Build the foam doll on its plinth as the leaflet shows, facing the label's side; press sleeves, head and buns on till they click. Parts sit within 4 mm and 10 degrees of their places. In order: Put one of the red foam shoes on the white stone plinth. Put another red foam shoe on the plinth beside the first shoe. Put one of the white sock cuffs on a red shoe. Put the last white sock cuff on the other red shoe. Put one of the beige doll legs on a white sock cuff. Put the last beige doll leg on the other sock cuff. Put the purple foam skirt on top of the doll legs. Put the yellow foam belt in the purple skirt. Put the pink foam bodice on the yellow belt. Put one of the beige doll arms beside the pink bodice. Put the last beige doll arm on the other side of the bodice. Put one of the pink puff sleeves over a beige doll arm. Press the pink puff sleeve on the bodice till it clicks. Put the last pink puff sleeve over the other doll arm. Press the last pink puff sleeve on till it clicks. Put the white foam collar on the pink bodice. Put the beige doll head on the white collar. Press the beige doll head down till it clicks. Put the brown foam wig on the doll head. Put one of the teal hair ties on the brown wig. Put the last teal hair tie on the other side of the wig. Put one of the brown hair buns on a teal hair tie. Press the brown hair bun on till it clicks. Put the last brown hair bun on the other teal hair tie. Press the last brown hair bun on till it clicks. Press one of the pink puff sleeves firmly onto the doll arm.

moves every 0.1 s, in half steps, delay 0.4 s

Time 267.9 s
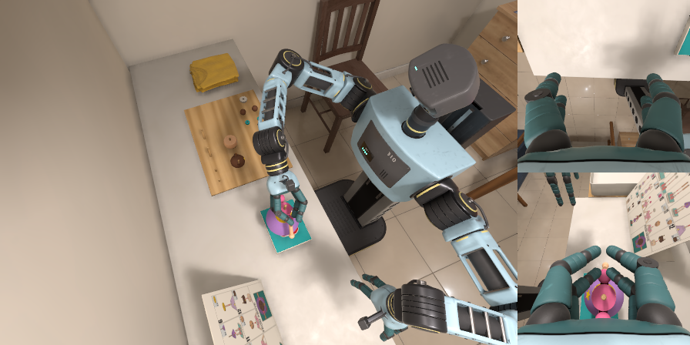C563 R522669300530562427407500462006t519489631i519511631m481511631r481489631e521643415 L574684246500600500460500592112t519566631i519434631m481434631r481566631e644660238

R448498639500502500500e515526606
R448508643500506500500t500498500i500502500m500501500r500499500
R452518643500512500500
R456526643500518498500t500497500i500503500m500503500r500497500
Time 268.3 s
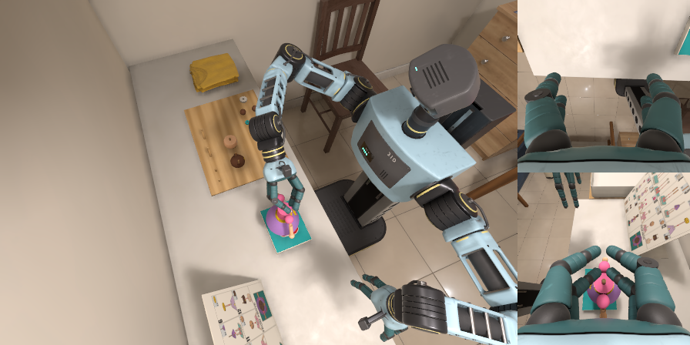C563 R518663311529562427407499463006t519489631i519511631m481511631r481489631e523642426 L574684246500600500460500592112t519566631i519434631m481434631r481566631e644660238

R460536643500526498500
R464542641500532498500t500497500i500504500m500504500r500496500
R468548641500538500500i500503500
R470550641500540500500t500496500i500504500m500504500r500496500
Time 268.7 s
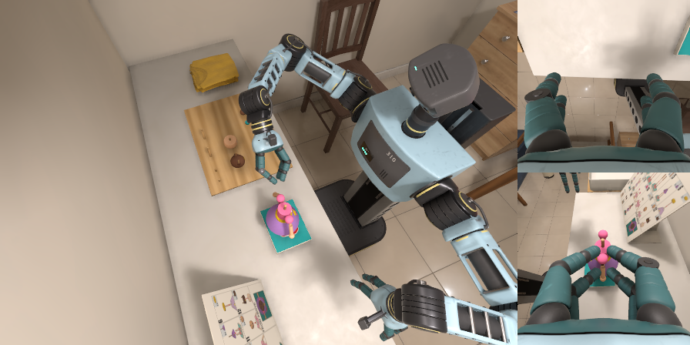C563 R510664333526561425406499467009t519487631i519512631m481512631r481488631e527648445 L574684246500600500460500592112t519566631i519434631m481434631r481566631e644660238

R470550641500540500500
R470550639500542498500t500496500i500504500m500504500r500496500
R470552639502542498500
R470552639502542498500t500496500i500504500m500504500r500496500e601568553
